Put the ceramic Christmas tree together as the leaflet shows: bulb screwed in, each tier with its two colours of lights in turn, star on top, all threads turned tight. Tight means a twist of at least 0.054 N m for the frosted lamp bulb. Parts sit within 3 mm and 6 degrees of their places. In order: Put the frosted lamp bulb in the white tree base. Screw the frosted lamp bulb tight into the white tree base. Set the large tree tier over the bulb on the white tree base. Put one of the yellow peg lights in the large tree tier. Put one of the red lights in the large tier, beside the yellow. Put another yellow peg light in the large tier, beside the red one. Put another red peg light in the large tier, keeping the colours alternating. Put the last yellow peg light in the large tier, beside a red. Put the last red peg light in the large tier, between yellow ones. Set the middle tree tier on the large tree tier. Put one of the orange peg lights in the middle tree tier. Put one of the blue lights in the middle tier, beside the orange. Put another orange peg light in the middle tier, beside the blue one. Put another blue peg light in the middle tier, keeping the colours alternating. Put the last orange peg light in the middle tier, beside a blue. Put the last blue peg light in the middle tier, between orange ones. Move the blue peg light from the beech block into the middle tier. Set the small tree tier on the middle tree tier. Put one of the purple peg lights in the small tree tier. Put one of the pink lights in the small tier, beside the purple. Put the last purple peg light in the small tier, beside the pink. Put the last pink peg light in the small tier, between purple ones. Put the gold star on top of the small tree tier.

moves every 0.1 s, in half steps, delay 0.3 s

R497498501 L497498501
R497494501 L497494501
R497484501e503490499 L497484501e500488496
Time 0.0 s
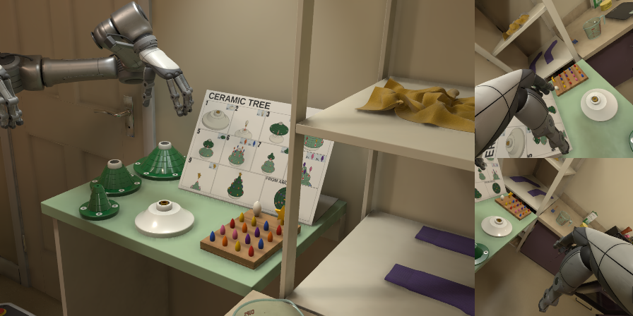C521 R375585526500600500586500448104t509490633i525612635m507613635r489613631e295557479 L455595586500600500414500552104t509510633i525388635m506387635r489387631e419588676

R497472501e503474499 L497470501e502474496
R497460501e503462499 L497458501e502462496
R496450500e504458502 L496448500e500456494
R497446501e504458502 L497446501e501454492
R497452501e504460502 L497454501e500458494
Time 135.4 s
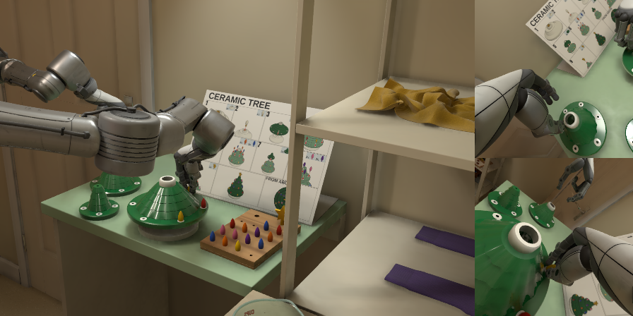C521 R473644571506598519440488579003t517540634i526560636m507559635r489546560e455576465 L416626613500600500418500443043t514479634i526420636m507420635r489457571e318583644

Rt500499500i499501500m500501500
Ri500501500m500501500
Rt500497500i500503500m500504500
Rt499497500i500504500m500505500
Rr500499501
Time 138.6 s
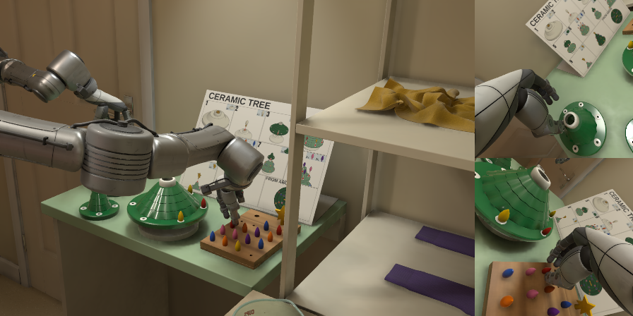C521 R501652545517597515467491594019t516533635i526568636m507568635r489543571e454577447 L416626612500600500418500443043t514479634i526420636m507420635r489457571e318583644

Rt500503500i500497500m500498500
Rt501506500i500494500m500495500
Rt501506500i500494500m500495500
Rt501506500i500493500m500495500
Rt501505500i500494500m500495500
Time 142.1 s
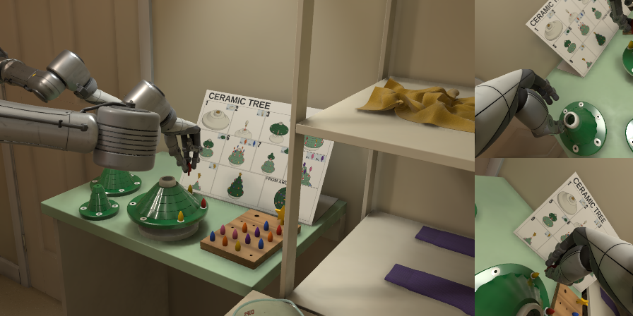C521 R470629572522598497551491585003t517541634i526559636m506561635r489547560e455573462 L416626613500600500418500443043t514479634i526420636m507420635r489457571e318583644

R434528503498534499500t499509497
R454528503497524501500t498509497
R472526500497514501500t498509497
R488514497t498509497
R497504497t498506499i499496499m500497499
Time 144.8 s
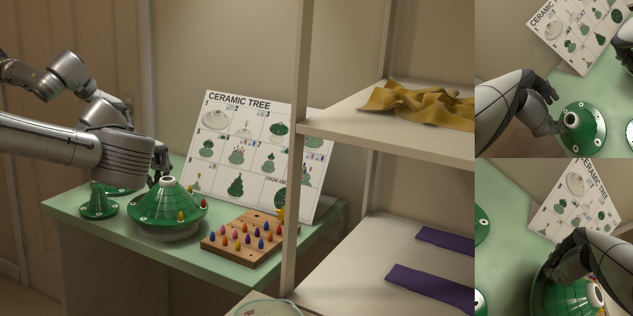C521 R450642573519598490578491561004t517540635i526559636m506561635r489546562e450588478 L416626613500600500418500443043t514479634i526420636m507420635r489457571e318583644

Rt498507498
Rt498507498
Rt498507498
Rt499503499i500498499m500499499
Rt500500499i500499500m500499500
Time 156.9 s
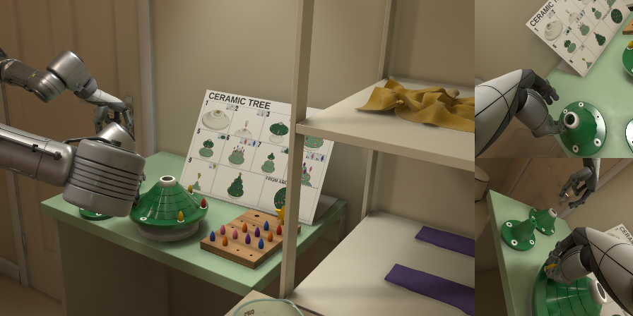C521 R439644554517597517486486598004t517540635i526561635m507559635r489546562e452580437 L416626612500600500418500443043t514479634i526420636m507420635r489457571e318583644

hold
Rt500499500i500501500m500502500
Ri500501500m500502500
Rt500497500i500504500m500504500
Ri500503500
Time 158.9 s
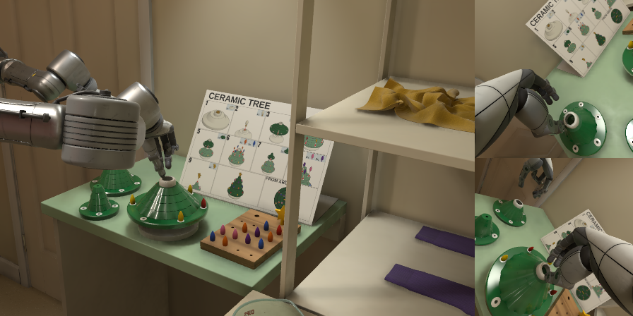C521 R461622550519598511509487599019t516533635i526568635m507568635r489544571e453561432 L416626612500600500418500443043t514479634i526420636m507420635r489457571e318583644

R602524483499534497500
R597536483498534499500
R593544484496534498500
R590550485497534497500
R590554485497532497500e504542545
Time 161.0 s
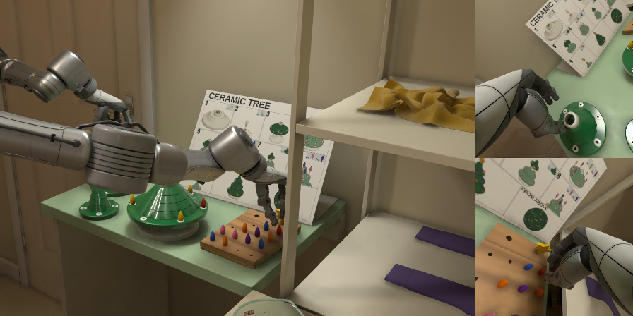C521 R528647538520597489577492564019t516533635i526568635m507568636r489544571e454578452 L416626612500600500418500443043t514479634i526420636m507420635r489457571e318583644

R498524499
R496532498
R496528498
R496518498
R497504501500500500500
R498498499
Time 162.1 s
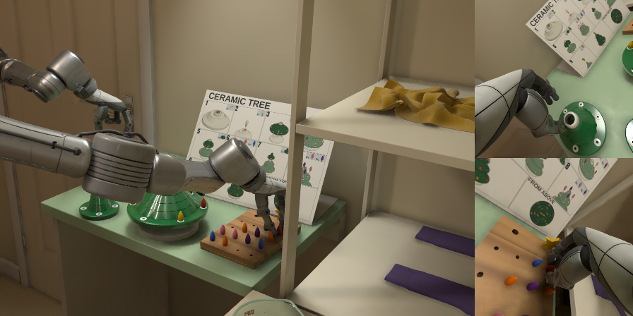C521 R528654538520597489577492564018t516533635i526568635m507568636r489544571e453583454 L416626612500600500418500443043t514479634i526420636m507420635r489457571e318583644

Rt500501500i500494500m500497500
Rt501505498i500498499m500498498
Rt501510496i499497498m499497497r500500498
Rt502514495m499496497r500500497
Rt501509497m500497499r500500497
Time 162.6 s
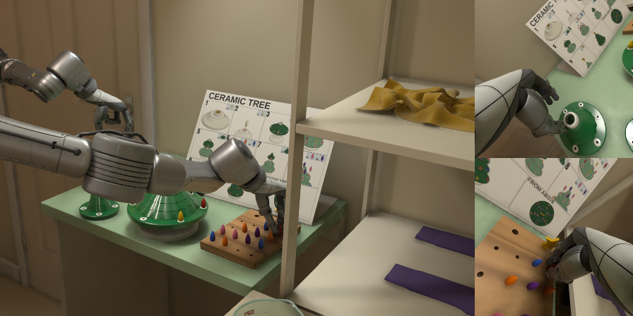C521 R528654538520597489577492564006t517539636i526561636m507561636r489544571e453583454 L416626612500600500418500443043t514479634i526420636m507420635r489457571e318583644

Rt501507498r500500497
Rt500506498r500500497
Rt500506498r500500497
R498496499
R498490499t500507498r500501498
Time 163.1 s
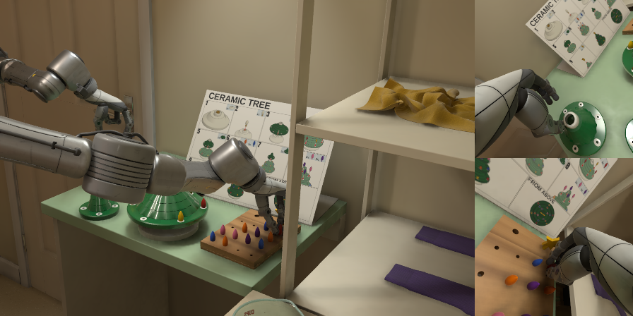C521 R528654538520597489577492564004t517542634i526562636m507561635r489544568e453583454 L416626612500600500418500443043t514479634i526420636m507420635r489457571e318583644

R498482499
R496472498
R494462500
R484462498500492500500
R471466497500480500500
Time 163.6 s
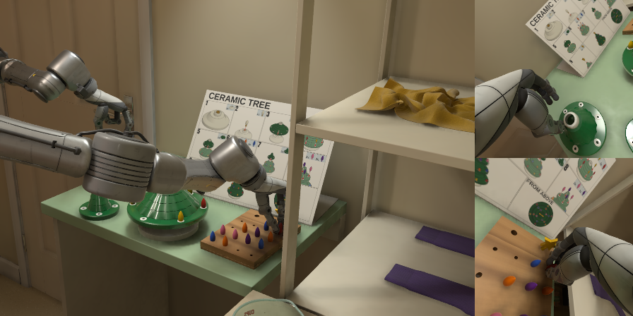C521 R529652538520597489577492564004t517541634i526562635m507561635r489545564e454582453 L416626612500600500418500443043t514479634i526420636m507420635r489457571e318583644

R460470497500470500500t500507498r500501499e502468468
R455472495499466502500t500508497i499496498m500496498r500501498
R452472496499464502500t500509497i499495498
R450472495501464503500t500510497m499495498r500501498
R450474495501464503500t500510497
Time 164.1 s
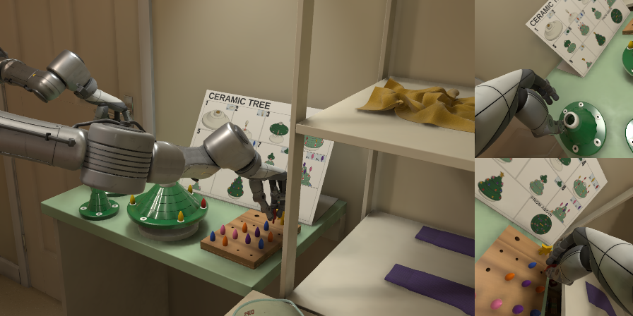C521 R523644538522597492567491573004t517541634i526562635m507561635r489545563e454575446 L416626612500600500418500443043t514479634i526420636m507420635r489457571e318583644

R450472497502462501500t500509497
R450472497500462500500t500509497
R450474495499464502500t500509497
R451476498501464503500t500509497e498450495 Le503502499
R450478497499464502500t500509497
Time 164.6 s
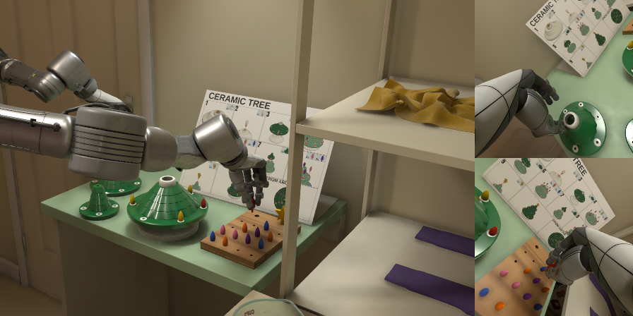C521 R511636537523597500538491592003t517542634i526562635m506561635r489547561e454566436 L416626612500600500418500443043t514479634i526420636m507420635r489457571e318583644

R450480497499464502500t500509497
R450484497499462502500t500509497
R450486497499462502500t500509497
R448490496499464502500t500509497
R447492498499462502500t500509497
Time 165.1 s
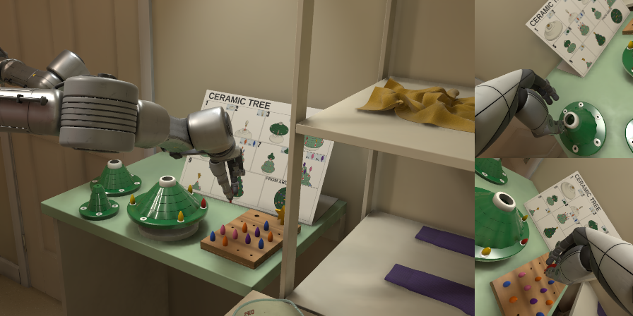C521 R498631537522597507505491599003t517542634i526562635m506561635r489547561e452554432 L416626612500600500418500443043t514479634i526420636m507420635r489457571e318583644

R447496498499462502500t500509497
R450498497499464502500t499509497
R450502497499464502500t499509497e503514508
R447504498499462502500t499509497
R447508498499462502500t499509497
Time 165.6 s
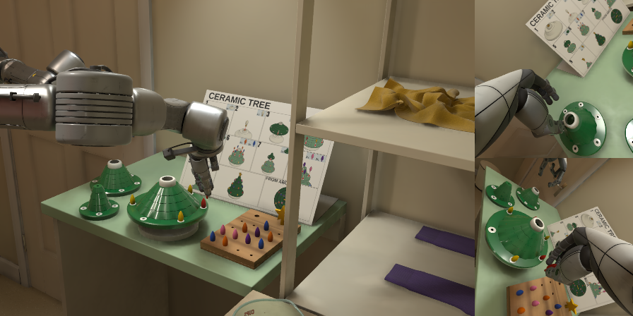C521 R484628536518597514470491595003t517542634i526562635m506561635r489547561e452552429 L416626612500600500418500443043t514479634i526420636m507420635r489457571e318583644

R447512498499462502500t499509497
R449514499499462502500t499509497i498495498
R449514499499464502500t499509497
R448516496499464502500t499509497
R447516498500462500500t499509497e508518523
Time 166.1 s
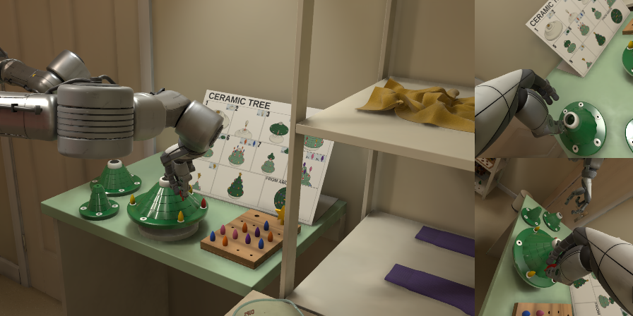C521 R470630535512597519440492579003t517542634i526562635m506561635r489547561e452556430 L416626612500600500418500443043t514479634i526420636m507420635r489457571e318583644

R450516497500464500500t499509497e507514526
R450514497499464502500t499509497m501496498
R451514498499466502500t498509497
R466516499500478500500t498509497
R480518501500488500500t498508498i499495499m500497499
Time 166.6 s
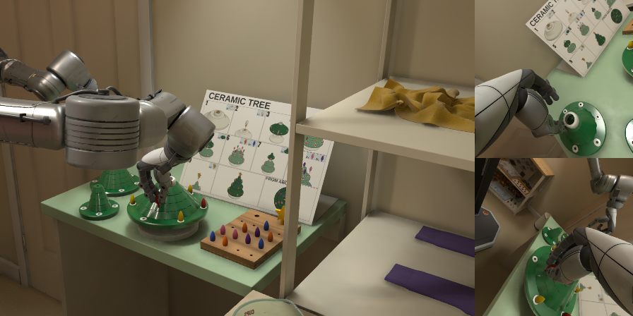C521 R458634535505597522418492557003t517541634i525562635m506560635r489547561e453561433 L416626612500600500418500443043t514479634i526420636m507420635r489457571e318583644

R492512499t498506498i500496499m500498499
R496502498t498506498r500499501
Rt498507498
Rt498507498
R498498499499500502500t498507498r500500501
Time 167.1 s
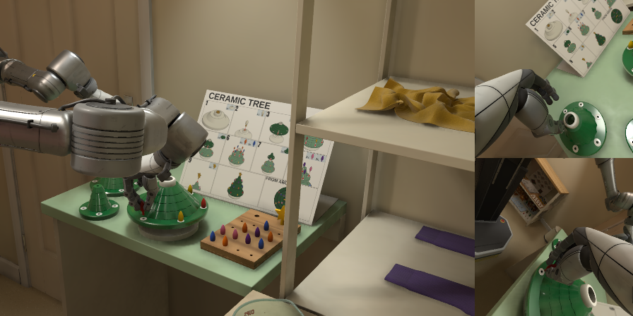C521 R449639535500597523408491537004t517541635i526561635m507561635r489547561e454565437 L416626612500600500418500443043t514479634i526420636m507420635r489457571e318583644

R501502498500500506500t498507498
R503504497501500509500t498507498
R501506498500500506500t498507498
R498506499t498507498
R496506498t498507498
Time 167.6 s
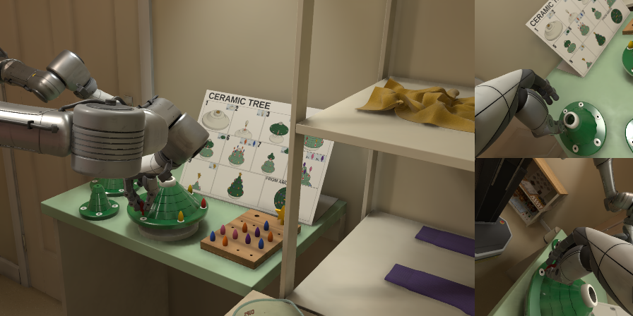C521 R449640535498597523408489537004t517541635i526561635m507561635r489546562e454565437 L416626612500600500418500443043t514479634i526420636m507420635r489457571e318583644

R498506499t498507498
R498506499t498507498
R498506499t498507498
R498508499t498507498
R498508499t498507498
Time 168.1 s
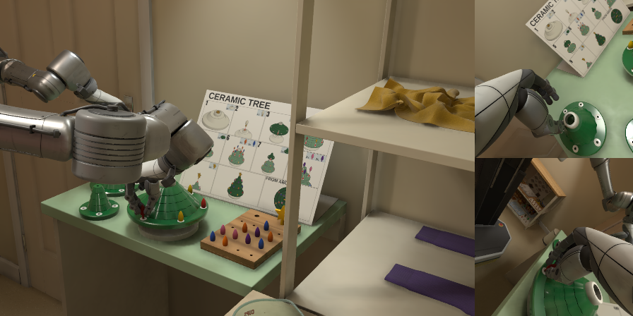C521 R449642534495597522408487537004t517541635i526561635m507561635r489546562e454568438 L416626612500600500418500443043t514479634i526420636m507420635r489457571e318583644

Rt498507498
Rt498507498
Rt498507498
Rt498507498
Rt498505498i499497499
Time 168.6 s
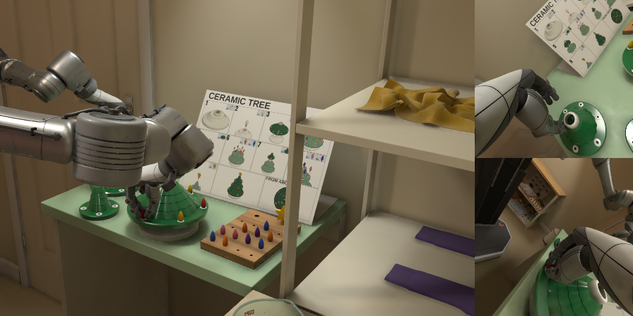C521 R449644534495597522408487537004t517541635i526561635m507561635r489546562e454569438 L416626612500600500418500443043t514479634i526420636m507420635r489457571e318583644

Rt499502500i500499500m500499500
Rt500499500i500501500m500501500
hold
R496498498t500499500i500501500m500501500
Ri500501500m500501500
Rt500497500i500503500m500504500
Ri500503500
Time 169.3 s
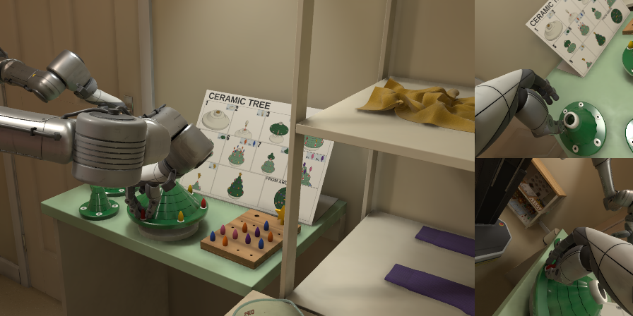C521 R449644534495597522408487537007t517539635i526563635m507562635r489546562e454569438 L416626612500600500418500443043t514479634i526420636m507420635r489457571e318583644

Rm500502500r500499501
Ri499500500r500498505
R498494499t500499499m500499500r500499506
R498478499r500499506 L498506499
R500462500m499500500r500499504e502478501 L498518499
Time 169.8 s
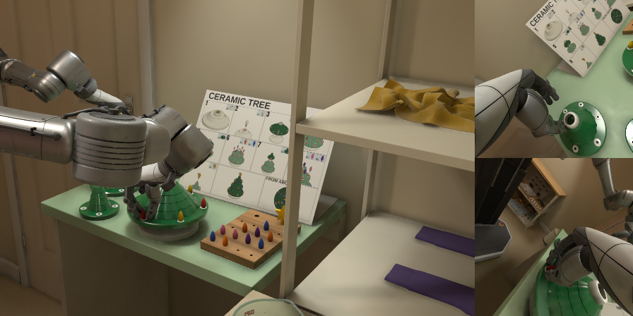C521 R449644534495597522408487537013t516536635i526566635m507566635r489545563e454569438 L416626612500600500418500443043t514479634i526420636m507420635r489457571e318583644

R511454500500506500500t499497500i500503500m500503500e502472501 L496536498
R523454501500512500500m500503500 L496550498
R543470505497522501500r500500501 L498544499
R562484506497530501500 L498528499
R569492504498534499500 L498514499
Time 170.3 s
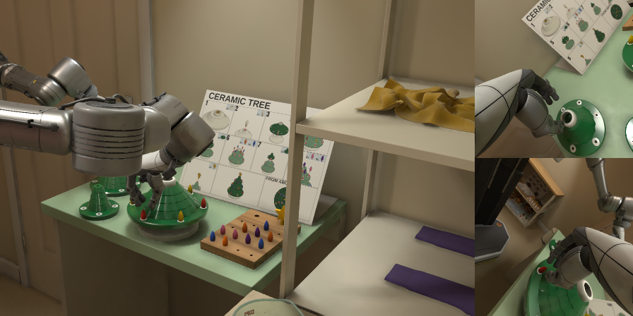C521 R451637534496597523409487539015t516535634i525566635m507566635r489543570e454564437 L416630612500600500418500443043t514479634i526420636m507420635r489457571e318585644

R571496505499536497500
R569500506499536497500e503494510
R567502505498534499500
R567506505498534499500
R566512507499536497500
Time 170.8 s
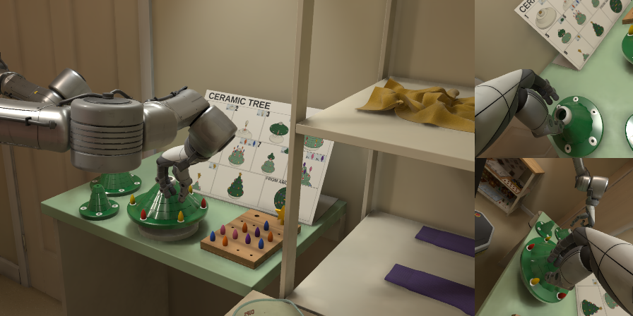C521 R470633536502598521425487565019t516533634i525568635m507568635r489543571e454562436 L416638612500600500418500443043t514479634i526420636m507420635r489457571e317590643

R567518505499536497500
R567522505499536497500
R564526507499536497500e504508527
R562528506499534497500
R562526506497534497500
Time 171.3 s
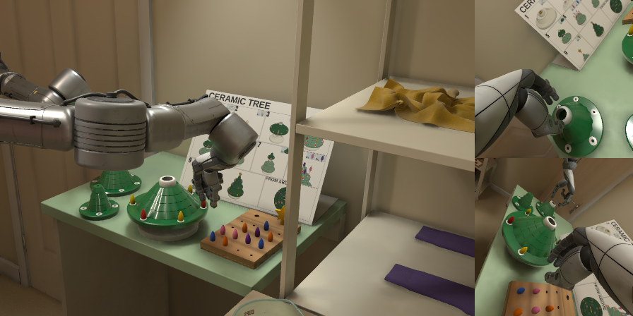C521 R487636538507598518448489585019t516533634i525568635m507568635r489543571e454563439 L416637612500600500418500443043t514479634i526420636m507420635r489457571e317590643

R556530505497532497500
R538522507499522497500
R521520502499514497500
hold
R498500499
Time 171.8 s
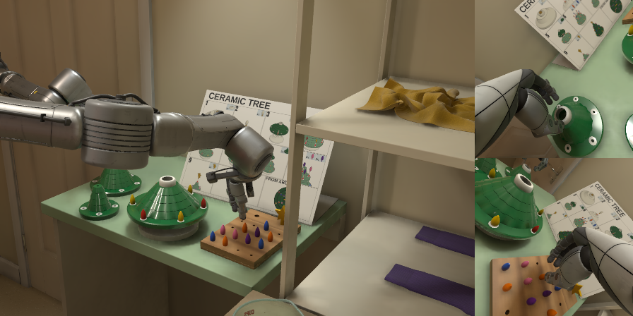C521 R506644539513599512479491597019t516533634i525568635m507568635r489543571e455565446 L416638612500600500418500443043t514479634i526420636m507420635r489457571e317589643

R496498498
hold
L498502499
L498512499
L498522499
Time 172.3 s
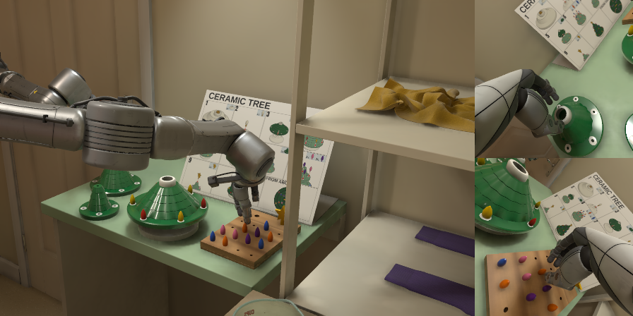C521 R508646539514598511483492598019t516533634i525568635m507568635r489543571e455567447 L416637612500600500418500443043t514479634i526420636m507420635r489457571e317589643

L496528498
L496526498
L498514499
hold
hold
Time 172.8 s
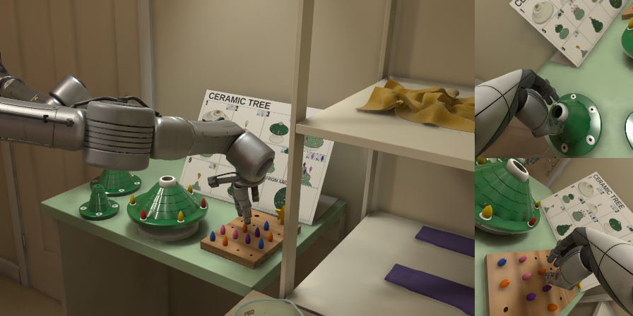C521 R508647539514598511483492598019t516533634i525568635m507568635r489543571e455567447 L416643612499600500418500443043t514479634i526420636m507420635r489457571e316592642

Lt500499500i500502500m500501500
Lt501495500i500506500m500505500
hold
Lt500501500i500506500m500505500
Lt500501500i500506500m500500499
Li500503500
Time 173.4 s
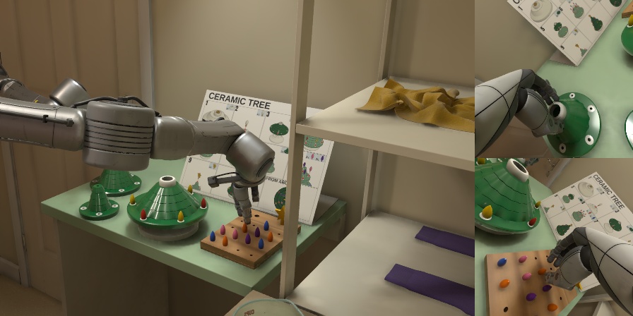C521 R508647539514598511483492598019t516533634i525568635m507568635r489543571e455567447 L416644612500600500418500443038t514477634i526424636m507422635r489457571e316593641

Lt501486498i499506498m500506498r500500499
Lt503473493i498512496m499512497r500500497
Lt502472493i498513496m499512497
L497500501t501480495i498512496m500507498r500500497
Lt502477494i498514496m500508497r500500497
Lt502475493i498515496m500509497r500500497
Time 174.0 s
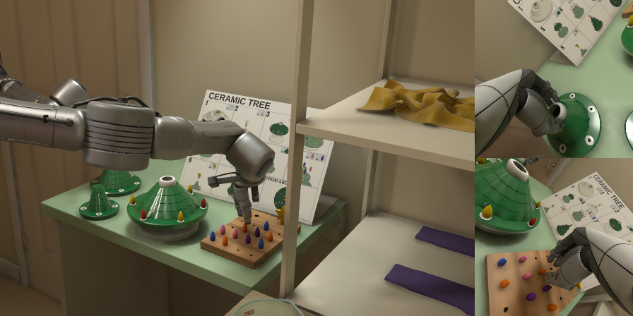C521 R508647539514598511483492598019t516533634i525568635m507568635r489543571e455567447 L416644612500600500418500443034t514476634i526427636m507427634r489456570e316593641

Lt502471491i498516495m500510496r500500497
Lt503467489i497519494m500513495r500499497
L498496499t503467489r500499497
L498490499t503467489m499513495
L498482499t502471491i497517495m499511496r500499498
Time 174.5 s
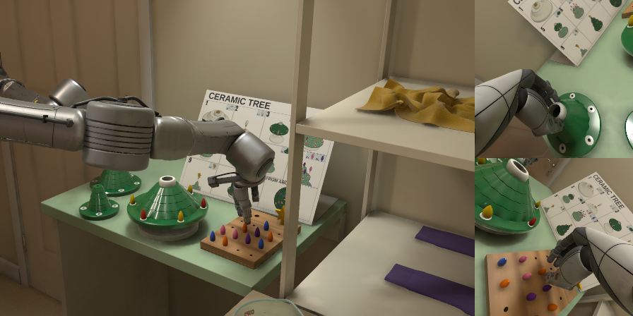C521 R508647539514598511483492598019t516533634i525568635m507568635r489543571e455567447 L416644612500600500418500443033t514476634i526427636m507427634r489456565e316593641

L499472497t502468489i498517494m499514494
L505458487t502468489r500499499
L517444474500502500500t502468489r500499499
L531436456t502468489i497516495
R498498499 L542428444500500500500t502468489e574472482
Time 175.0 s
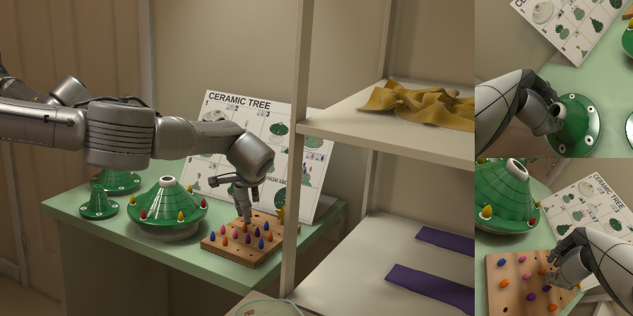C521 R508647539514598511483492598019t516533634i525568635m507568635r489543571e455567447 L416641612500600500418500443031t514475634i525428635m507426634r489455561e317592642

L544426438t502468489e580466478
L544428438t502468490e580464474
L545428436t502468490
L545430436t502468490
L547440431t502468489
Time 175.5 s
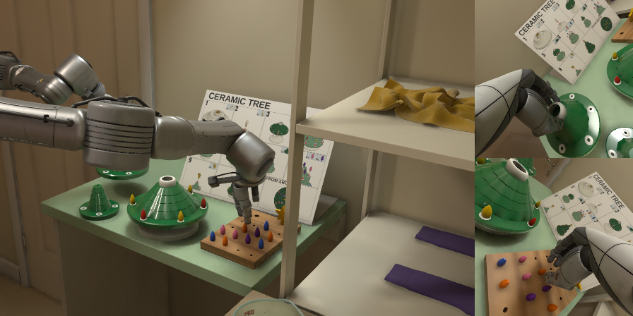C521 R509647539514598511483492598019t516533634i525568635m507568635r489543571e455567447 L425624600500600500418500443031t514475634i525428635m507426634r489454560e332585639

L551452428t502468489i498516495
L555464423t501468489e578474441
L558476422t501468489e573478437
L558486420t501468489e570488429
L556496419t501468490e565492425
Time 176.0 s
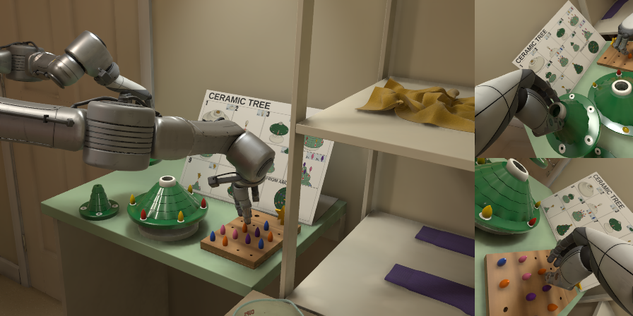C521 R509647539514598511483492598019t516533634i525568635m507568635r489543571e455567447 L439608582499600500418500443031t514475634i525428635m507427634r489454560e354577627

L555500423t501468490e555492427
L547504431t501468489e547496431
L528512457t501468489e527506455
L509520484t501468489e508516481
L498514499t501468489e499510497
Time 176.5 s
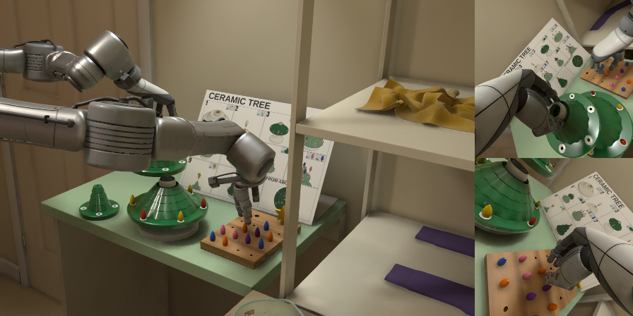C521 R509647539514598511483492598019t516533634i525568635m507568635r489543571e455567447 L456606560499600500418499443031t514475634i526428635m507427634r489454560e372572607

Lt501468489
Lt501468489
Lt500468489
L498498499t500468489
L500498500499500497500t500468489
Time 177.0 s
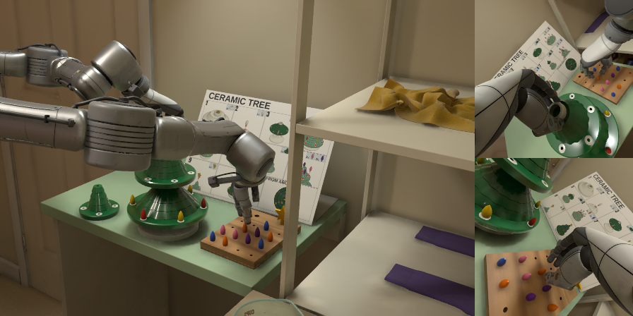C521 R509647539514598511483492598019t516533634i525568635m507568635r489543571e455567447 L460610554500600500418500443031t514475634i526428635m507427634r489454560e376574602

L501500498498500495500t500468489
L498502499t500468489
L496504500t500468489
L496506500t500468489
L496506498t500468489
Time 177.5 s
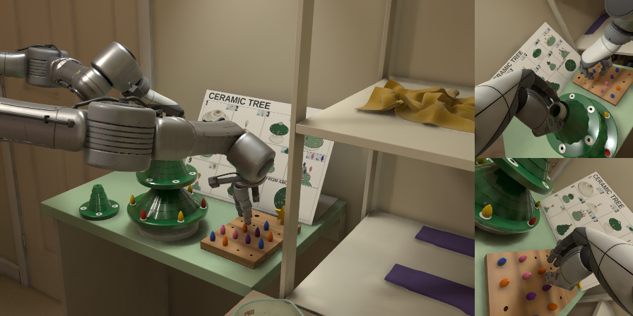C521 R509647539514598511483492598019t516533634i525568635m507568635r489543571e455567447 L461610553501600499418501443031t514475634i526428635m507427634r489454560e376574602

L496506500t500468489
L496506500t500468489
L497504501t500468489
L497504501t499468489
Lt499468489m500515494
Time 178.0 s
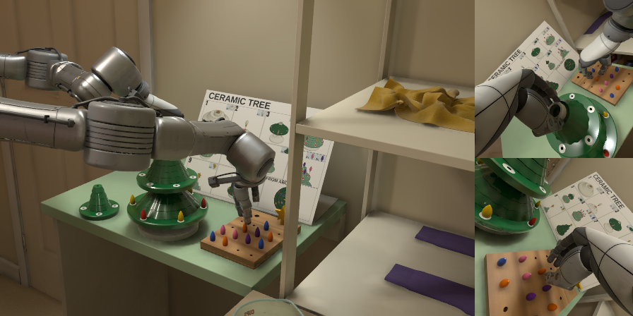C521 R509647539514598511483492598019t516533634i525568635m507568635r489543571e455567447 L461613553502600499418501443031t514475634i526428635m507427634r489454560e375576602

L496498500t499468489i498515495
Lt499468489
Lt499468489
R496500500 Lt499468489
R495512502 Lt499468489
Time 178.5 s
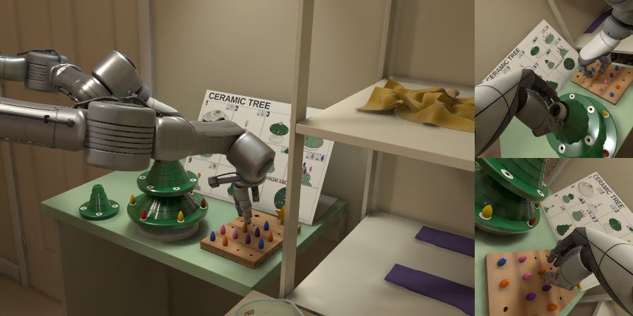C521 R509647539514598511483492598019t516533634i525568635m507568635r489543571e455567447 L461615553502600499418501443031t514475634i526428635m507427634r489454560e375577601

R494524504 Lt499468489
R494530504 Lt499468489
R495528502 Lt499468489
R496516500 Lt499468489
Lt499468489
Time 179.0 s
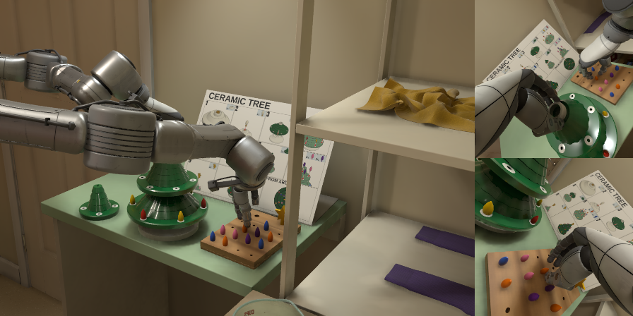C521 R508650540514598511483492598019t516533634i525568635m507568635r489543571e455569448 L461615553502600499418501443031t514475634i526429635m508427634r489454560e375577601

Lt499468489
Rt500502500i500499500m500498500 Lt499468489
Rt501505500i500495500m500495500 Lt499468489
Rm500495500 Lt499468489
Rt501505500i500495500m500495500 Lt499468489
Rt501504500i500495500m500495500 Lt499468489
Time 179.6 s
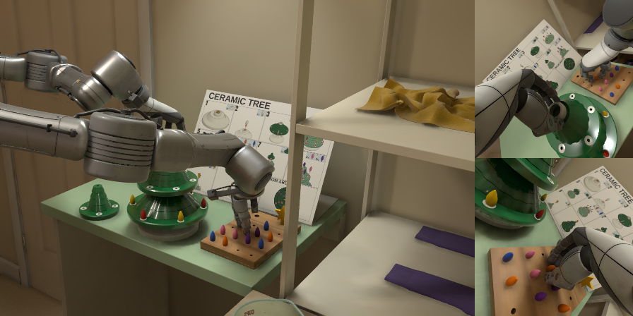C521 R508654540514598511483492598018t516533634i525568635m507568635r489543571e455572449 L461615553502600499418501443031t514475634i526429635m508427634r489454560e375577601

Rt501504500i500495500m500495500 Lt499468489
Rt500499500m500499500 Lt499468489
Rt500505499i499498499m500498499 Lt499468489i498514496
Rt501510496i499497498m499497497r500500497 Lt499468489
Rt501512496 Lt499468489
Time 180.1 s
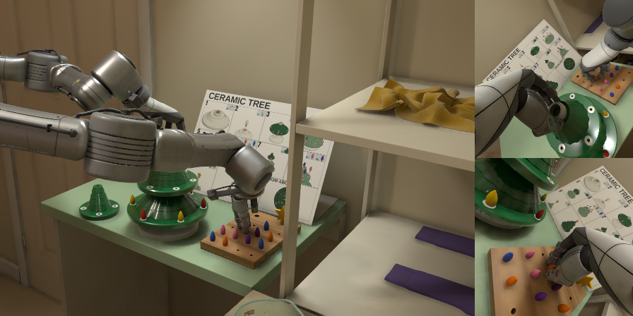C521 R508654540514598511483492598006t517539635i526561636m507560636r489543571e455572449 L461615553502600499418501443031t514475634i526429635m508427634r489454560e375577601

Rt501511497i499495498m500495498r500500497 Lt499468489
Rt500507498m500496499r500500497 Lt499468489
Rt500505499i499495499m500497500r500500497 Lt499468489
Rt500506498r500500497 Lt499468489
Rt500507498r500501497 Lt499468489
